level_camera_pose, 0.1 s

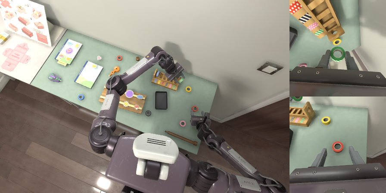R 353 1093 255, 7 67 74, 99 1 -10, 61. L 243 1028 463, 57 81 -15, 70 -39 60, 40. Base. Camera 1151, 1 95 32, 100 -1 0
R588773314507567574599501490061 L561757366557581485570461560040 B500500500

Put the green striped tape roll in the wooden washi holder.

L559758369559578481558476578036
